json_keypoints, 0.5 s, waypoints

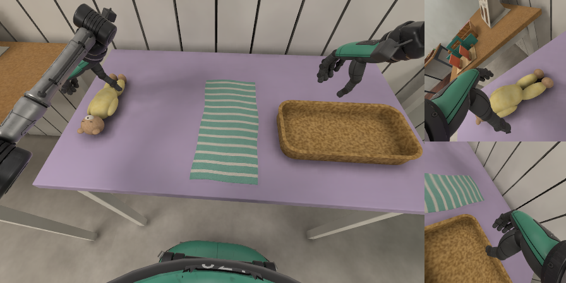R 558 -267 142, 0 0 -100, 86 52 0, 48, tips 15 16 124, 21 78 126, 4 78 125, -12 79 122, -28 81 109. L 557 402 87, 1 1 -100, 2 -100 -1, 96, tips 15 23 117, 21 -113 120, 4 -115 121, -13 -115 117, -28 -113 96. Base. Camera 131 7 498, 54 6 -84, 9 -100 -1
{"right": {"points": [558.3, -266.6, 262.2, 529.3, -284.7, 142.3, 587.3, -249.7, 142.1], "thumb": [15.2, 15.6, 124.2], "index": [21.0, 78.3, 125.5], "middle": [4.1, 78.4, 125.1], "ring": [-12.4, 79.0, 121.7], "little": [-27.6, 80.9, 109.4]}, "left": {"points": [556.5, 400.4, 207.4, 558.2, 343.9, 86.7, 556.0, 459.9, 88.1], "thumb": [14.9, 22.5, 117.4], "index": [20.8, -113.2, 119.9], "middle": [4.0, -114.6, 121.0], "ring": [-12.5, -115.4, 116.8], "little": [-28.5, -112.6, 96.3]}, "base": [0.0, 0.0, 0.000]}

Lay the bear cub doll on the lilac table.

{"right": {"points": [557.4, -266.0, 262.7, 528.3, -284.2, 142.8, 586.4, -249.0, 142.6], "thumb": [15.3, 15.2, 124.2], "index": [20.9, 78.5, 125.5], "middle": [4.1, 78.3, 125.1], "ring": [-12.4, 79.5, 121.7], "little": [-27.5, 81.5, 109.3]}, "left": {"points": [553.9, 399.8, 149.1, 555.1, 343.1, 28.4, 554.1, 459.1, 29.7], "thumb": [14.8, 16.9, 119.7], "index": [20.8, -108.7, 121.7], "middle": [4.0, -110.6, 122.5], "ring": [-12.5, -112.5, 118.4], "little": [-28.6, -109.7, 98.6]}, "base": [-0.5, 0.3, 0.000]}
